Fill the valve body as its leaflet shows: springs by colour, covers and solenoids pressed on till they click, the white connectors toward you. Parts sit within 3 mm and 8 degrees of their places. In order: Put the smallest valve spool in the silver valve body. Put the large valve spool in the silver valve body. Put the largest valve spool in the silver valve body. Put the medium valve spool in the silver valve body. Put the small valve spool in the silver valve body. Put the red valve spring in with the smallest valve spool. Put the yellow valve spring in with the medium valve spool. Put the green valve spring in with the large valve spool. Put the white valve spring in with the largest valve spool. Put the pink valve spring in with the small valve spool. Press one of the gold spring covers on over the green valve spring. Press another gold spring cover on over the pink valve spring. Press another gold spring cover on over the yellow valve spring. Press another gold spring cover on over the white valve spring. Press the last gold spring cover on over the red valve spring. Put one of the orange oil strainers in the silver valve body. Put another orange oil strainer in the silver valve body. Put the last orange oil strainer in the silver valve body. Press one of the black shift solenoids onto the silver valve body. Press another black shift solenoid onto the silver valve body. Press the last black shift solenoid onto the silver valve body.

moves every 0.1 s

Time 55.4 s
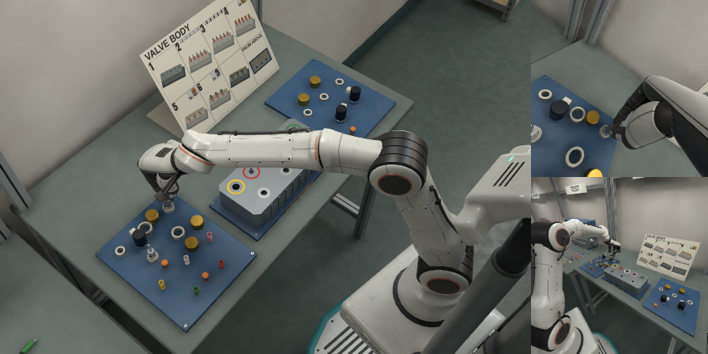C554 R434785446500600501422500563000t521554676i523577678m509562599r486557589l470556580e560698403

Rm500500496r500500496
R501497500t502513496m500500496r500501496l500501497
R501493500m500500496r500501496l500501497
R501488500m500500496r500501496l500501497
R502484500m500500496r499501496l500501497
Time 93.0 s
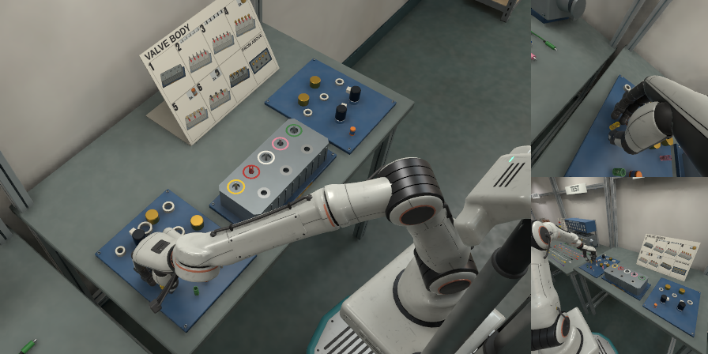C554 R437794389500600500422500563022t521545677i534588678m509588678r486557594l470555585e562696386

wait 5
R502499501
hold
hold
hold
Rt500505500i500495500m500496500
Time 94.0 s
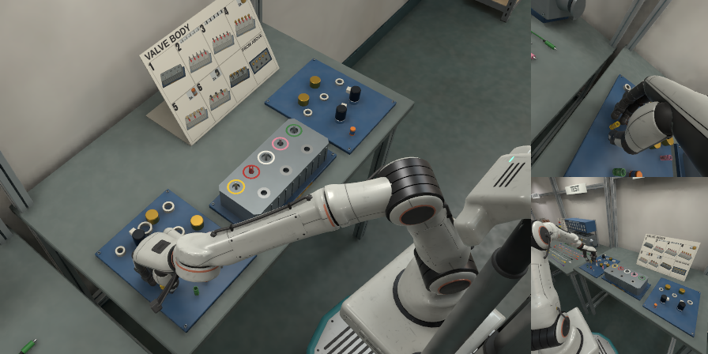C554 R437795389500600500422500563022t521545677i534588678m509588678r486557594l470555585e563696386

hold
Rt500505500i500494500m500495500
Rt500505500i500494500m500495500
Rt500505500i500494500m500495500
Rt500505500i500494500m500495500
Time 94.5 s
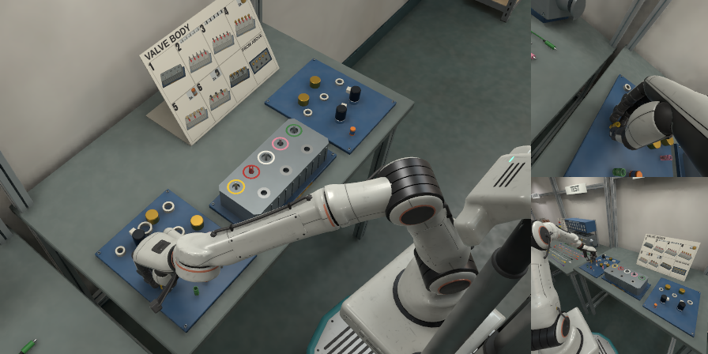C554 R437795389500600500422500563006t521553677i534579678m509580678r486557594l470555585e563696386

Rt500505500i500494500m500495500
Rt500502499i499498499m500500499
R501499500t501506497i499497498m500499498r500500498l500501498
Rt501507497m500498498r500500496l501500496
R501496500i499497499r500500496l501501496
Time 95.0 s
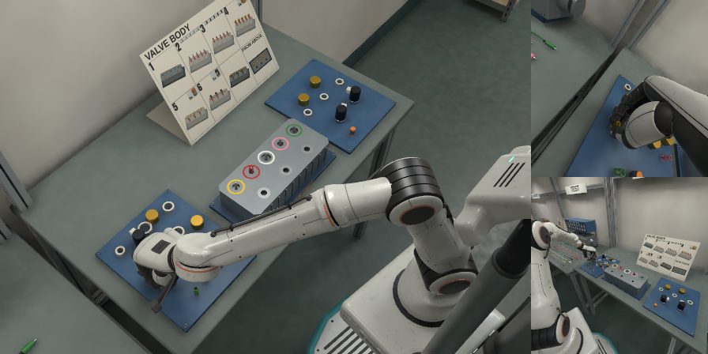C554 R437795389500600500422500563002t521555676i534577678m509579677r486557592l470556582e563696386

R501491500r500500496l501501496
R501486500r500500496l501501496
R501484500i499496499r500501496l500501497
R501483500r500501496l500501497
R501484500
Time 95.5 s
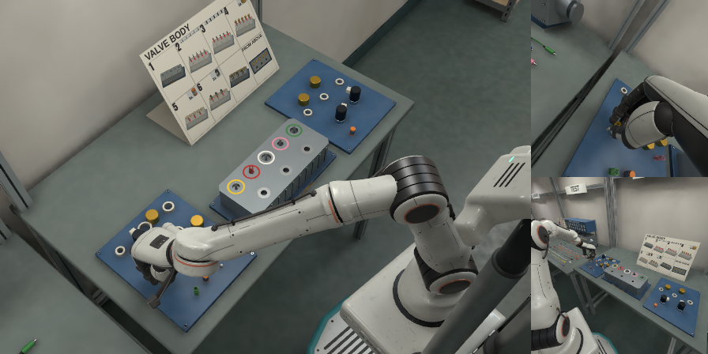C554 R437789389499600500422500563002t521555676i534577678m509579677r486557586l470557577e565695387

R501488500r499501497l500501498
hold
Rr500502498l500501499
R501499501
hold
hold
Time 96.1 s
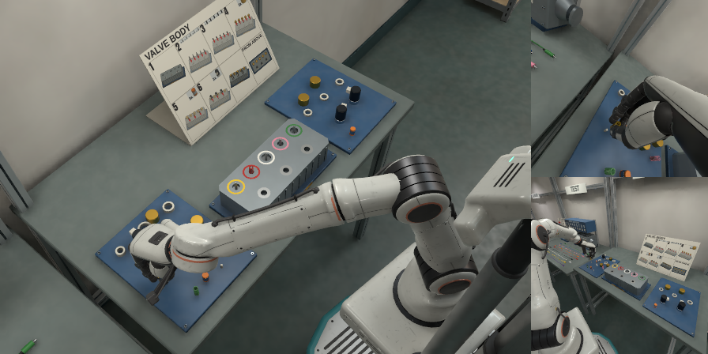C554 R437785389500600500422500563002t521555676i534577679m509579677r486560582l469559574e565695387

R507491508
R514484518
R522481530500500501500
R527485537
R530487541
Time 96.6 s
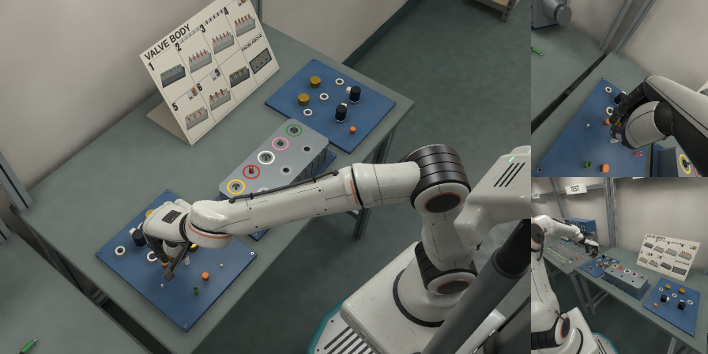C554 R445779400499600500422499563002t521555676i534577679m509579677r486560582l469559574e575691390

R531488542500500501500
R531488542501500501500
R532488543
R532488543501500500500
R531489542
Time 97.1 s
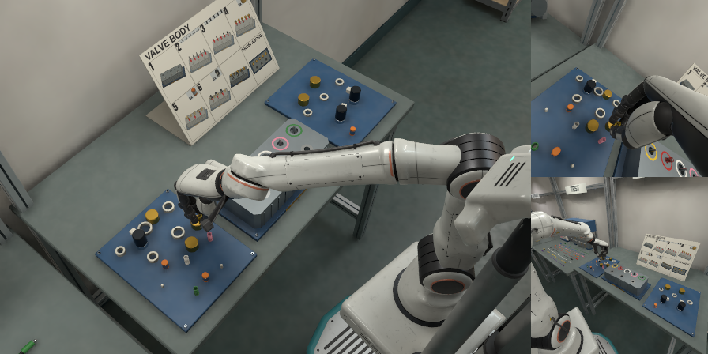C554 R461773424497600500422497562002t521555676i534577679m509579677r486560582l469559574e592687393

R532489543501501501500
R532489542
R530491540
R527495537501500500500
R519503527
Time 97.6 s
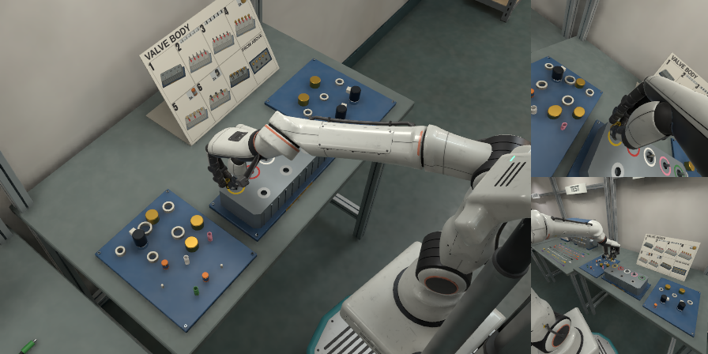C554 R476768444495600501422496562002t521555676i534576678m509579677r486560582l469559574e603687391

R513508516
R506507507
hold
hold
R501499500
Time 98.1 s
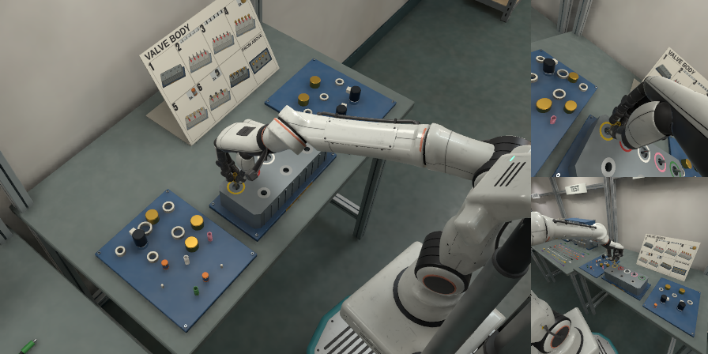C554 R480771450495600501422496562002t521555676i534576678m509579677r486560582l469559574e604687391

hold
R501500500
R501502500501500501500
R501503500
R501503500
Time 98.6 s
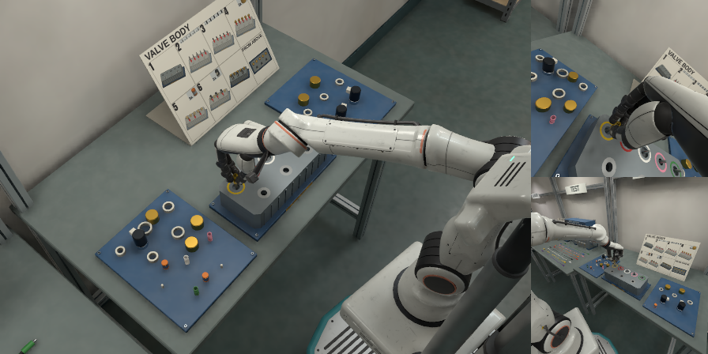C554 R480772450495600502422494562002t521555676i534576678m509579677r486560582l469559574e604687391

R501503500
R501504500
hold
Rt500505499i499496498r499501499
hold
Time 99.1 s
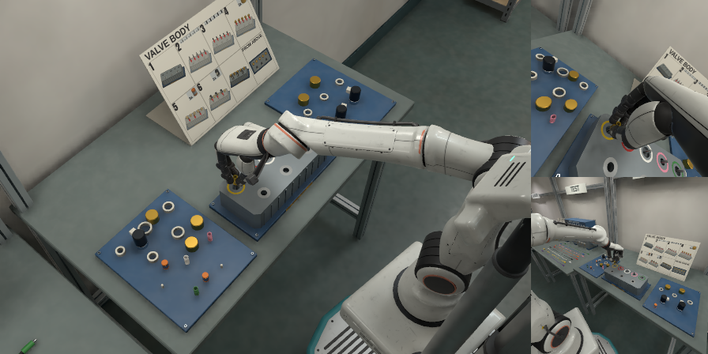C554 R480773450495600502422494562002t521555676i534576678m509579677r486560582l469559574e604687391

hold
R501504501
R501509500
R501511500
R501509500
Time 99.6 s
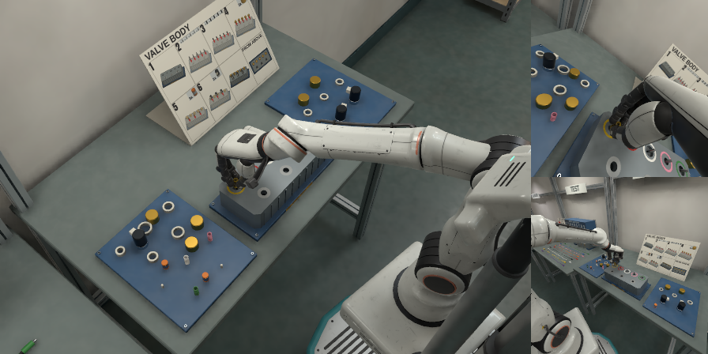C554 R480776450495600502422495562002t521555676i534576678m509579677r485560581l469559574e603687391

R501507500
R501504500
hold
hold
hold
Rt501503500i500499500m500499500
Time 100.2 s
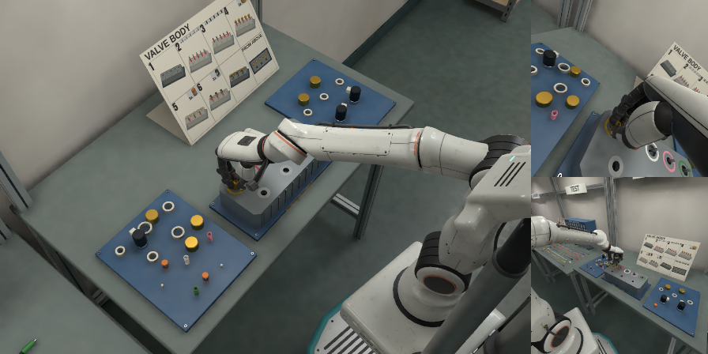C554 R480779450495600502422494562002t521555677i534576678m509579677r485560581l469559574e602687392

Rt500501500i500499500m500499500
Rt500499500i500501500m500501500
Rt500498499i500501499m500502499
Rt500498500i500503500m500503500
Rt500497500i500503500m500503500
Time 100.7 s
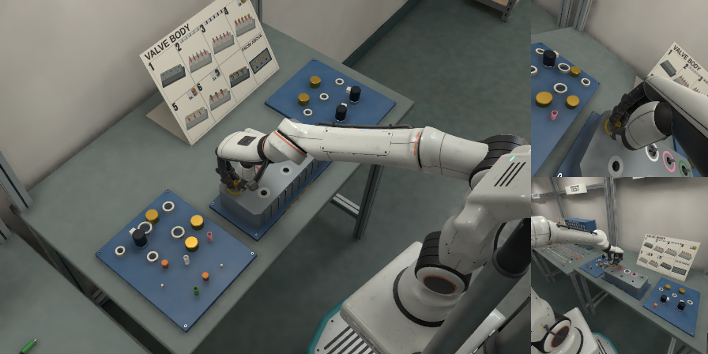C554 R480779450495600502422494562007t521552677i534579678m509582677r485560581l469559574e602687392

Rt500492500i500510500m500508500r500498503l500499502
R501500500m500506500r501497505l499500504
Rt501495500r501496506l501498507
Rr500499508l501499504
R500494499l501500502
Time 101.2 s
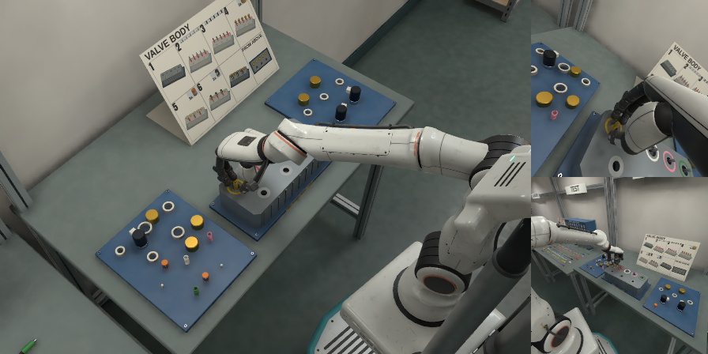C554 R480779450495600502422495562022t521545677i534588678m509588677r486556590l469557581e602687392

R500486496r500501504l500500502
R496484486r500500502
R490491470
R485500458499500499500l501499501
R484504452
